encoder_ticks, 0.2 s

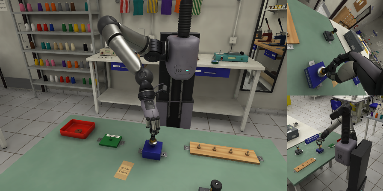R joints 137 47 24 121 60 29 -109, 488 -154 113, 0 0 -100, 97 26 0, 20, tips 13 22 104, 20 55 105, 5 55 105, -8 36 47. Torso joints 817. Base. Camera 1029 -160 501, -91 -5 -42, -5 100 0
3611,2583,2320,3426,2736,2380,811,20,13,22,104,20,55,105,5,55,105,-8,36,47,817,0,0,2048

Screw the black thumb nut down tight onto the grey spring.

3603,2586,2322,3426,2723,2381,819,6,14,33,102,19,49,103,5,50,103,-8,36,47,817,0,0,2048
